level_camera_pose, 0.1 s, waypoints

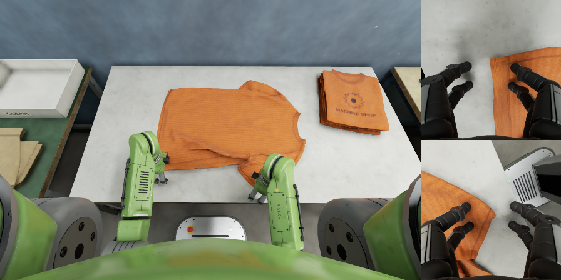R 196 788 178, 0 100 0, -47 0 -88, 61, tips 19 -39 146, 18 39 146, -18 39 147, -18 -39 147. L -203 787 254, 0 100 0, 0 0 100, 61, tips 18 38 146, 18 -39 146, -18 -39 147, -18 39 147. Base. Head 0 63. Camera 807, 0 89 45, 100 0 0
R549697295500600500453500412061t500500500i500500500m500500500r500500500 L449697314500600500500500600061t500500500i500500500m500500500r500500500 B500500500 E500500

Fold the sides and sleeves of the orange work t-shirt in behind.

R549698295500600500454500411062i500500499m500500499 L449698314500600500500500600062i500499500m500500499r500500499
